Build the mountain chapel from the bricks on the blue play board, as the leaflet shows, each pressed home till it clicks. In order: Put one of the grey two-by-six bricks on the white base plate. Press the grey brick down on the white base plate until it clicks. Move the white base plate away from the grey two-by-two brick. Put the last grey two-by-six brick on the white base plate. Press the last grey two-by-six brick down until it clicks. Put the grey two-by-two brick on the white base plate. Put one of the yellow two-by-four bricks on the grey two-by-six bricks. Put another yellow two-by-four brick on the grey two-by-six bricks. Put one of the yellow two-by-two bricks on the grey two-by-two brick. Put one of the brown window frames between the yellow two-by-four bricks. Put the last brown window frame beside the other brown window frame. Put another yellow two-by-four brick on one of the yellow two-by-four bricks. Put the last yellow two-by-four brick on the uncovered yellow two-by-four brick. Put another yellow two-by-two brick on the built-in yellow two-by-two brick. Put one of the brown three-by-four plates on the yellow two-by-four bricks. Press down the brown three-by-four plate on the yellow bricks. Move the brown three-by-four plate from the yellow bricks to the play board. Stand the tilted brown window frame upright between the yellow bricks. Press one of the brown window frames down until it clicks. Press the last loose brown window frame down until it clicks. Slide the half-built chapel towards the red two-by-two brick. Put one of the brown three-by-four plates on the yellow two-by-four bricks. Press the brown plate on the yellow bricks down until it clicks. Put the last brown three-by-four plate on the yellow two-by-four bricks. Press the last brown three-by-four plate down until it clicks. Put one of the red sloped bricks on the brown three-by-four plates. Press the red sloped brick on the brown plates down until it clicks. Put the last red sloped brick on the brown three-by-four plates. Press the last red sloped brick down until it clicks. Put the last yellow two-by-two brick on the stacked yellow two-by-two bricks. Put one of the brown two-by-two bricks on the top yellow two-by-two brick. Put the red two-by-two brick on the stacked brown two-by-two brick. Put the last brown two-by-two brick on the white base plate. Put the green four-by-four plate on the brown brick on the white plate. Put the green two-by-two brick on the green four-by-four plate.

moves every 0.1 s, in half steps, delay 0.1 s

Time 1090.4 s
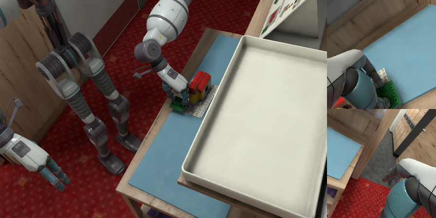C552 R381708363500600500578500438119t521486652i530630654m506630655e248659400 L485752458502600498411503545015t521466653i523418655m509444579e507673574

L500488500i500500499
L498474501499500498500t500503500i499497500
L499456503498500496500t500506500i499494500m500501504
L502432506498500494500i499494500m500502508e511470506
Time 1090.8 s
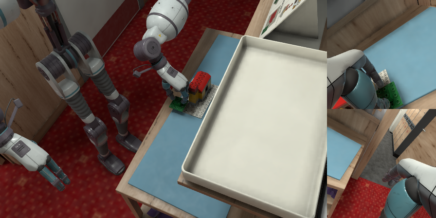C552 R381708363500600500578500438119t521486652i530630654m506630655e248659400 L485747458503600497411504545018t521468653i523416654m509444579e508671575

L507416510498500494500m500502509e515460511
L512408523498500494500i500498500m500500509e515454526
L520414537e511450545
L537430556m500500503e503444573
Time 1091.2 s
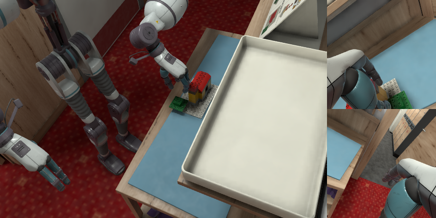C552 R381708363500600500578500438119t521486652i530630654m506630655e248659400 L486731461507600495411508545024t521473653i522411654m509446589e510664578

L549454575m500500502e493440596
L554486588504500505500e481444610
L557500589505500507500e473446611
L560504590503500507500e464444611
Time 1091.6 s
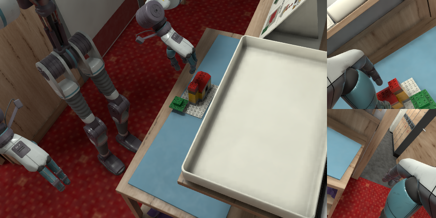C552 R381708363500600500578500438119t521486652i530630654m506630655e248659400 L496721475507600496411508545024t521473653i522411654m509446592e509652597

L558508591502500506500e458446607
L558504591502500504500e455446599
L558504591502500504500
L557504593502500504500
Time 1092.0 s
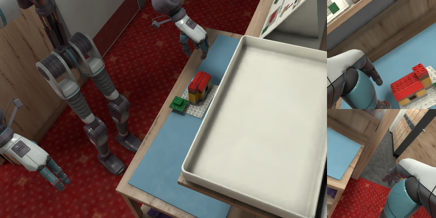C552 R381708363500600500578500438119t521486652i530630654m506630655e248659400 L510722498502600499411503545024t521473653i522411654m509446593e498638624

L558498591
L553502584501500502500
L546502574
L535500557501498502500
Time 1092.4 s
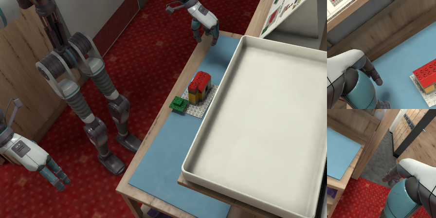C552 R381708363500600500578500438119t521486652i530630654m506630655e248659400 L520722515501600500411501546024t521473653i522411654m509446593e489630637

L525500539
L512500519
L505500507
hold
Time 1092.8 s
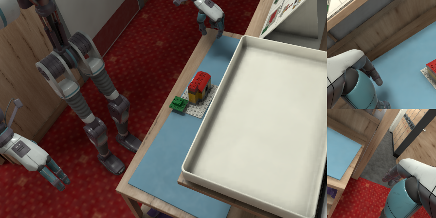C552 R381708363500600500578500438119t521486652i530630654m506630655e248659400 L526722524500600500411500545024t521473653i522411654m509446593e484625642

hold
hold
hold
hold
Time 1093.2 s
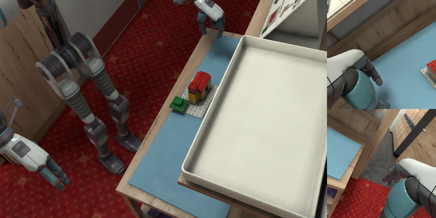C552 R381708363500600500578500438119t521486652i530630654m506630655e248659400 L526722524500600500411500545024t521473653i522411654m509446593e484625642

hold
hold
hold
hold
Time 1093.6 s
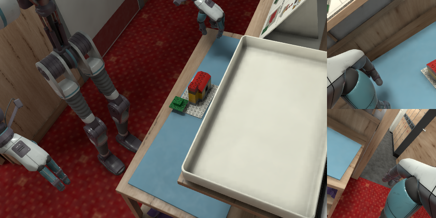C552 R381708363500600500578500438119t521486652i530630654m506630655e248659400 L526722524500600500411500545024t521473653i522411654m509446593e484625642

done
